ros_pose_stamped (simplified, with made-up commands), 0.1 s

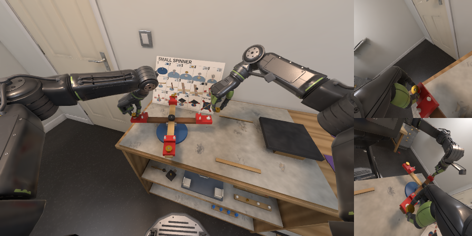R 524 -155 180, 0 1 -100, -35 94 1, 10, tips 16 29 124, 15 63 125, 6 45 63, -10 42 56, -22 42 51. L 512 229 139, -1 2 -100, -22 -98 -2, 7, tips 15 -33 124, 15 -65 126, 7 -45 63, -10 -43 56, -22 -42 51. Base. Head 3 44. Camera 106 4 511, 72 4 -69, 5 -100 0
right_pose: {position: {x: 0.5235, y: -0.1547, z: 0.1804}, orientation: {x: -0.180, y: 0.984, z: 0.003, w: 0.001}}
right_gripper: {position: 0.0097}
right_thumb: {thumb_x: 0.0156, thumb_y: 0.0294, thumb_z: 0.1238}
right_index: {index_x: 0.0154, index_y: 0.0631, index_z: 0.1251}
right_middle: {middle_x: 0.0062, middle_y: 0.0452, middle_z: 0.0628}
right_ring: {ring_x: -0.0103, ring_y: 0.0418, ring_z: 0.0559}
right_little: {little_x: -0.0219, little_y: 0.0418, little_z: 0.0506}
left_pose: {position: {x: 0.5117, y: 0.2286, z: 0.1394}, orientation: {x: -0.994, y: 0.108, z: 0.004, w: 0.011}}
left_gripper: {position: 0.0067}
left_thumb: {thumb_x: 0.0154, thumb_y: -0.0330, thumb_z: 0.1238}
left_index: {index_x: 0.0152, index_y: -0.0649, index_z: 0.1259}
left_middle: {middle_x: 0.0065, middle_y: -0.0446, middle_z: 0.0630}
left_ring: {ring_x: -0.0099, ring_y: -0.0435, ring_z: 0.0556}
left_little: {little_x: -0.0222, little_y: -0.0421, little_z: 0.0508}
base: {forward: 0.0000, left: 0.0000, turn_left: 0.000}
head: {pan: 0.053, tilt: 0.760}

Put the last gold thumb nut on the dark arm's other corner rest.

right_pose: {position: {x: 0.5243, y: -0.1365, z: 0.1771}, orientation: {x: -0.337, y: 0.941, z: 0.003, w: 0.000}}
right_gripper: {position: 0.0000}
right_thumb: {thumb_x: 0.0161, thumb_y: 0.0423, thumb_z: 0.1203}
right_index: {index_x: 0.0174, index_y: 0.0502, index_z: 0.1211}
right_middle: {middle_x: 0.0062, middle_y: 0.0453, middle_z: 0.0628}
right_ring: {ring_x: -0.0105, ring_y: 0.0420, ring_z: 0.0558}
right_little: {little_x: -0.0215, little_y: 0.0418, little_z: 0.0504}
left_pose: {position: {x: 0.5119, y: 0.2284, z: 0.1394}, orientation: {x: -0.994, y: 0.109, z: 0.004, w: 0.011}}
left_gripper: {position: 0.0000}
left_thumb: {thumb_x: 0.0166, thumb_y: -0.0564, thumb_z: 0.1149}
left_index: {index_x: 0.0192, index_y: -0.0404, index_z: 0.1168}
left_middle: {middle_x: 0.0065, middle_y: -0.0447, middle_z: 0.0630}
left_ring: {ring_x: -0.0100, ring_y: -0.0437, ring_z: 0.0555}
left_little: {little_x: -0.0219, little_y: -0.0421, little_z: 0.0509}
